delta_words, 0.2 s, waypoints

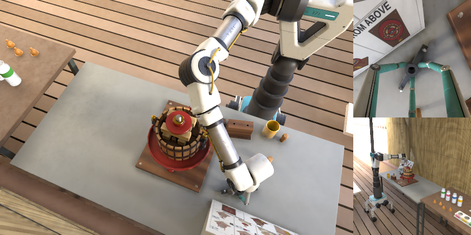R 237 1073 241, 0 100 0, -7 0 100, 34, tips 0 -24 199, 19 11 199, -20 12 199. Base. Camera 1091, -2 88 48, 100 2 0

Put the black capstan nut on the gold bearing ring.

R left 5 up 34 away 4 close 15t500511497i487492496m513492496 B500500500
